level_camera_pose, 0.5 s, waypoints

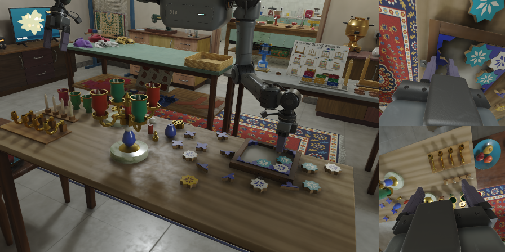R -549 248 1255, -13 95 -28, -86 3 51, 94. L 406 565 1058, 0 100 0, -44 0 -90, 30. Base. Camera 605, 2 42 91, 100 -6 0
R363562564487595472414503551094 L601641514500600500456500410030 B500500500

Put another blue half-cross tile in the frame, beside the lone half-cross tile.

R363562564487596473413502550094 L601641514500600500456500410045
